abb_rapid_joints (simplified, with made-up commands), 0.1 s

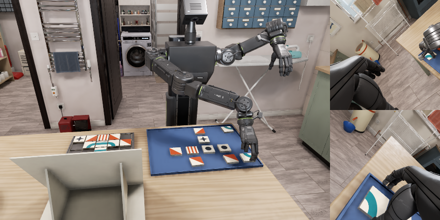R joints 80 -17 -96 42 50 -66 72, 621 148 897, 0 0 -100, 100 -4 0, 67, tips 12 -1 104, 20 79 105, 5 79 105, -9 34 55, -18 33 50. L joints 9 112 17 124 100 -70 41, 417 325 1187, 0 0 -100, -100 -1 0, 81, tips 13 10 103, 18 -89 104, 3 -90 105, -11 -90 102, -24 -88 86. Torso joints 718. Base. Camera 1355 -296 1475, -89 11 -44, 12 99 0
T_ROB_R: MoveAbsJ [79.7,-16.6,-95.6,42.0,49.8,-66.0,72.2], v10, fine, tool0;
T_ROB_R: g_MoveTo 67.3;
T_ROB_R: Set_thumb [12.4,-0.9,104.3];
T_ROB_R: Set_index [19.9,78.9,105.2];
T_ROB_R: Set_middle [5.5,79.0,105.1];
T_ROB_R: Set_ring [-8.6,34.0,55.3];
T_ROB_R: Set_little [-18.1,32.6,50.2];
T_ROB_L: MoveAbsJ [9.4,112.3,17.5,123.8,100.1,-69.7,41.1], v10, fine, tool0;
T_ROB_L: g_MoveTo 80.6;
T_ROB_L: Set_thumb [12.7,10.4,103.3];
T_ROB_L: Set_index [17.7,-89.0,104.3];
T_ROB_L: Set_middle [3.3,-89.5,105.2];
T_ROB_L: Set_ring [-10.5,-90.1,102.1];
T_ROB_L: Set_little [-23.7,-87.9,85.7];
Set_torso [718.1];
Set_base [0.0,0.0,0.0];

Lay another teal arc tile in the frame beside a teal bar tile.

T_ROB_R: MoveAbsJ [79.7,-16.1,-95.6,42.7,49.7,-66.1,72.4], v30, fine, tool0;
T_ROB_R: Set_thumb [12.5,-0.9,104.3];
T_ROB_R: Set_index [19.9,79.0,105.2];
T_ROB_R: Set_middle [5.4,79.1,105.1];
T_ROB_R: Set_ring [-8.7,34.0,54.9];
T_ROB_R: Set_little [-17.8,32.6,50.3];
